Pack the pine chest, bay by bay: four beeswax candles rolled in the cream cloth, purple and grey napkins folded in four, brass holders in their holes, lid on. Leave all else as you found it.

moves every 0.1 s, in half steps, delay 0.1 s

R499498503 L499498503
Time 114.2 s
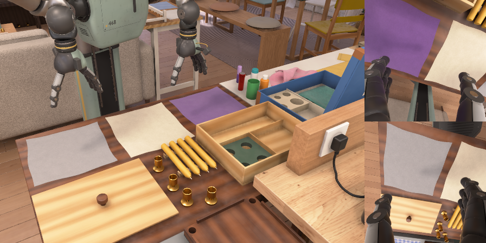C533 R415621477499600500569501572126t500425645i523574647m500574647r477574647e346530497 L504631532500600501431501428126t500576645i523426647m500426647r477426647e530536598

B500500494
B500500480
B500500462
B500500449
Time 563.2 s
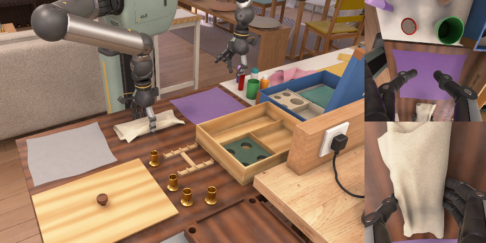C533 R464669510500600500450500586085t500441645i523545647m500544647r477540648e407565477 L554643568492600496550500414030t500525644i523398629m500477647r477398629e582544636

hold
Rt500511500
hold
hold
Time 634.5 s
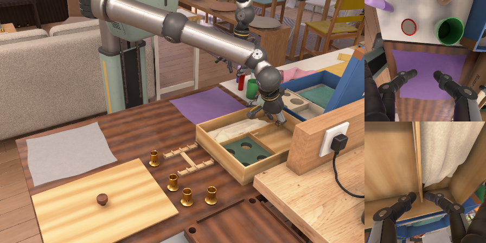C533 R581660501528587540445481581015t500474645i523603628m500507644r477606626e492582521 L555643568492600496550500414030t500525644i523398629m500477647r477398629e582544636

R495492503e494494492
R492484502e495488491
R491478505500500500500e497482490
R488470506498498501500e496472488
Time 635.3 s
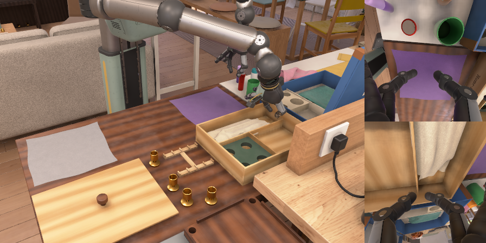C533 R579652502527589536443484580015t500474645i523603628m500507644r477606626e490570516 L555643568492600496550500414030t500525644i523398629m500477647r477398629e582544636

R488476506490492503500
R490486503
R493492504
hold
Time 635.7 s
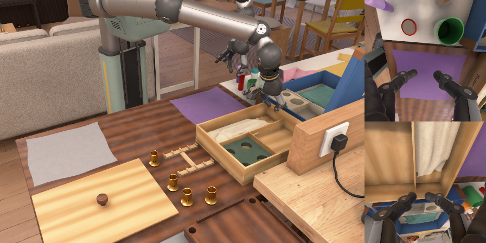C533 R577646503523592531439489578015t500474645i523603628m500507644r477606626e489564515 L555643568492600496550500414030t500525644i523398629m500477647r477398629e582544636

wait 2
Rt500497501m500503501
Rt500485504m500519507r500499501
Rt500472504i500500501m500543508r500498502
Rt500457500m500548505r500497503
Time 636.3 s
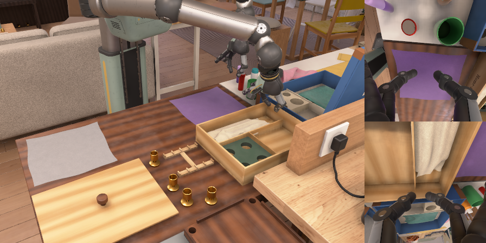C533 R577646503523592532439489578022t500471646i523603628m500511646r477606626e488563515 L555643568492600496550500414030t500525644i523398629m500477647r477398629e582544636

Rt500463498m500543499
Rt500473496m500532495r500498502
Rt500488497m500521495
Rt500493497
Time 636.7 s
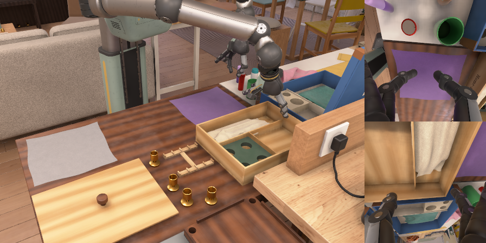C533 R577646503523592532439489578115t500431648i523603629m500563650r477603628e488563515 L555643568492600496550500414030t500525644i523398629m500477647r477398629e582544636

hold
R494498501497500499500t500501498m500498499
R494498501497498499500t500506499m500493499 L496498500500498500500
R490498503500496500500t500509500m500490500 L494498501500496500500
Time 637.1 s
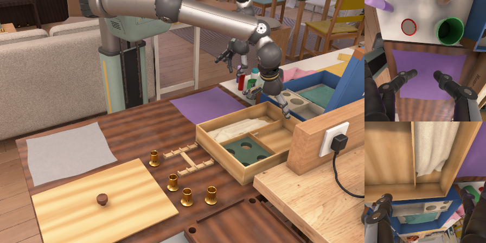C533 R577646503523592531439489578126t500426645i523603629m500573647r477603629e488563514 L555643568492600496550500414030t500525644i523398629m500477647r477398629e582544636

R488500506498492501500t500510500m500490500 L489500501502492499500
R485498510496488500500t500510500m500490500 L485502501502486499500
R481498512494484501500t500508500m500489500 L479502502502480499500
R478498514494480501500t500507500m500489500 L477500503501478497500
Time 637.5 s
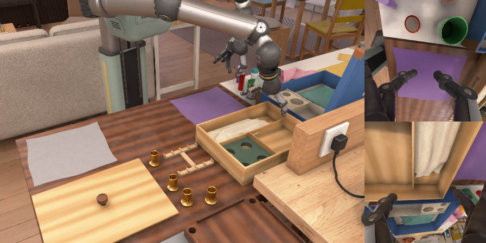C533 R576646504521593530434491575106t500437645i523603629m500561647r477603629e488561514 L553644568493600496556501417030t500525644i523398629m500477647r477398629e582544635

R477498516494476501500t500506500m500488500 L475500504501476497500
R476498514493476499500t500506500m500488500 L474502502502474499500
R476498514491478500500t500507499m500488500 L474502502502474499500
R476498514492478502500t500508499m500489500 L474502502504474498500
